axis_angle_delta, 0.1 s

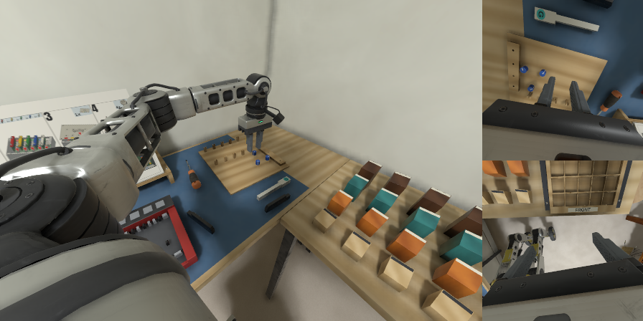R 293 -407 247, 0 0 -100, 0 -100 0, 110. L 522 343 137, -1 0 -100, -96 27 1, 30. Base. Head 40 37. Camera 107 56 456, 61 51 -61, 64 -77 0

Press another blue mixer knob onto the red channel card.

right position: 0.0 0.0 0.0
left position: 3.6 1.0 -0.2; rotation: 0.00 -0.03 -1.00 21.2
